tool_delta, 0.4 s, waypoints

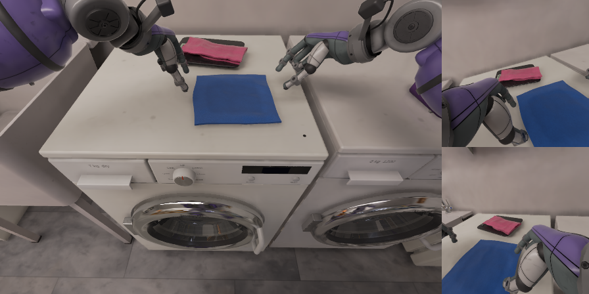R 145 256 422, -65 76 -4, -6 0 100, 35, tips 15 13 124, 16 81 125, 6 44 75, -10 40 66. L -82 255 414, 36 93 4, 6 2 -100, 34, tips 15 -13 125, 15 -80 125, 6 -43 74, -10 -40 66. Camera 332, 0 77 63, 100 0 0

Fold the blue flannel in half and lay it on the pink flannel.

R492519565499499501501t500500500i500500500m500499500r500499500 L512485562499498502501t500500500i500500500m500500500r500500499
